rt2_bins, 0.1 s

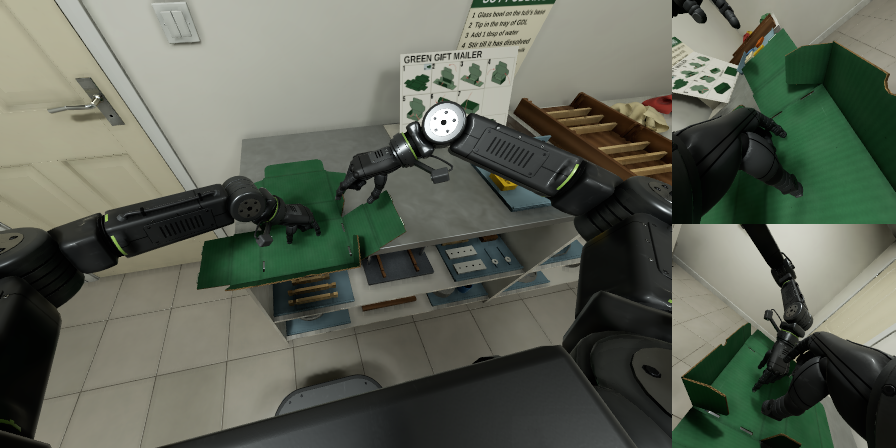R 462 -129 173, 1 30 -96, 7 95 30, 39, tips 12 4 104, 12 76 105, 5 37 63, -8 34 56, -18 33 50. L 487 -11 31, 0 -2 -100, -25 97 -2, 42, tips 5 -2 105, 16 -76 107, 5 -37 62, -8 -34 56, -18 -33 50. Base. Head -12 52. Camera 129 -17 533, 60 -13 -79, -21 -98 0

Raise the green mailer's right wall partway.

0 130 141 123 121 130 122 99 129 122 128 128 133 128 128 128 128 128 128 128 128 128 128 123 142 137 127 128 124 90 131 134 128 127 123 127 128 128 128 128 128 128 128 128 128 128 128 128 128 128
